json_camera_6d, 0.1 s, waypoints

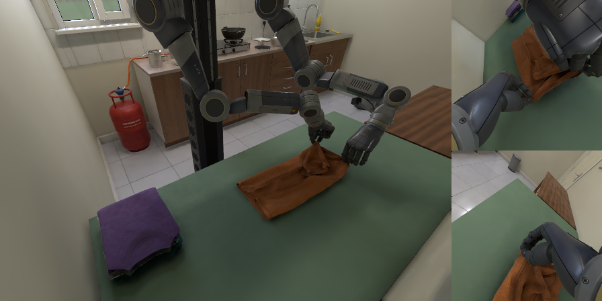R 364 -39 848, 5 77 63, 83 -38 40, 0, tips 15 45 122, 23 52 124, 5 57 125, -10 43 56, -22 42 51. L 451 31 750, 6 77 64, 83 -39 40, 0, tips 16 -47 124, 21 -61 126, 4 -45 124, -12 -48 122, -27 -50 110. Base. Camera 1354, -2 -79 -61
{"right": {"position": [0.364, -0.039, 0.848], "rotation": [-0.553, -0.506, 0.662, 0.832, -0.383, 0.402], "gripper": 0.000, "thumb": [0.015, 0.045, 0.122], "index": [0.023, 0.052, 0.124], "middle": [0.005, 0.057, 0.125], "ring": [-0.010, 0.043, 0.056], "little": [-0.022, 0.042, 0.051]}, "left": {"position": [0.451, 0.031, 0.750], "rotation": [-0.553, -0.506, 0.662, 0.831, -0.389, 0.398], "gripper": 0.000, "thumb": [0.016, -0.047, 0.124], "index": [0.021, -0.061, 0.126], "middle": [0.004, -0.045, 0.124], "ring": [-0.012, -0.048, 0.122], "little": [-0.027, -0.050, 0.110]}, "base": [0.000, 0.000, 0.000]}

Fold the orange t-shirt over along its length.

{"right": {"position": [0.363, -0.041, 0.845], "rotation": [-0.553, -0.506, 0.662, 0.832, -0.383, 0.402], "gripper": 0.000, "thumb": [0.017, 0.058, 0.115], "index": [0.021, 0.046, 0.121], "middle": [0.005, 0.046, 0.120], "ring": [-0.010, 0.043, 0.056], "little": [-0.021, 0.040, 0.052]}, "left": {"position": [0.450, 0.029, 0.748], "rotation": [-0.553, -0.505, 0.662, 0.831, -0.389, 0.398], "gripper": 0.000, "thumb": [0.017, -0.068, 0.114], "index": [0.020, -0.048, 0.121], "middle": [0.005, -0.041, 0.122], "ring": [-0.013, -0.048, 0.121], "little": [-0.027, -0.050, 0.110]}, "base": [0.000, 0.000, 0.000]}
